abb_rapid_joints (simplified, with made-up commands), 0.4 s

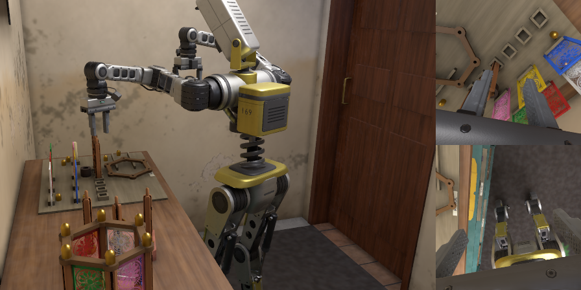R joints 113 13 -80 99 114 -101 89, 341 9 331, 0 0 -100, 0 -100 0, 110. L joints 93 -15 79 117 81 99 82, 295 445 222, -1 0 -100, -9 100 0, 40. Torso joints 469. Base. Camera -1016 1147 633, 68 -67 -30, -69 -72 3
T_ROB_R: MoveAbsJ [112.6,13.4,-80.3,98.6,114.4,-100.7,89.4], v10, fine, tool0;
T_ROB_R: g_MoveTo 110.0;
T_ROB_L: MoveAbsJ [93.0,-14.8,78.9,117.0,81.5,99.3,81.7], v10, fine, tool0;
T_ROB_L: g_MoveTo 40.2;
Set_torso [468.9];
Set_base [0.0,0.0,0.0];

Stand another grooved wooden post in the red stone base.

T_ROB_L: MoveAbsJ [91.1,-18.7,80.4,109.4,85.7,99.2,94.7], v200, fine, tool0;
